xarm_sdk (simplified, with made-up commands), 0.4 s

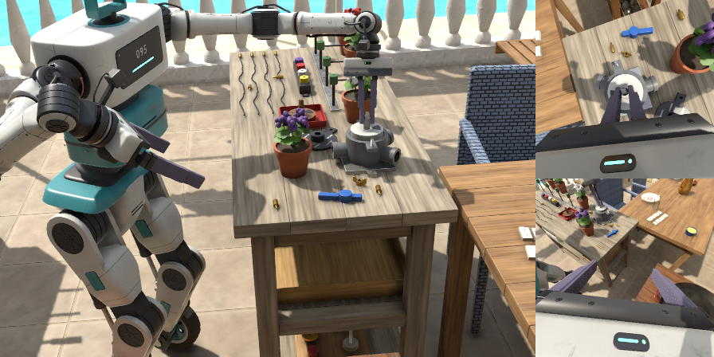R 457 -401 342, 39 64 -66, 81 -58 -9, 128. L 638 303 125, 11 -40 -91, -97 -25 0, 17. Base. Camera 1027 -1328 932, -34 79 -51, 93 36 -5
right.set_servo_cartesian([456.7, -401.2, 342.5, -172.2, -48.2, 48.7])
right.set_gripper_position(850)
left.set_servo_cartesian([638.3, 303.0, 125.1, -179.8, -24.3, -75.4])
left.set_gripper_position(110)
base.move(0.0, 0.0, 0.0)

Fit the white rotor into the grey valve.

left.set_servo_cartesian([638.3, 302.9, 105.6, -179.8, -24.2, -75.4])
left.set_gripper_position(0)
base.move(0.1, 0.0, 0.0)
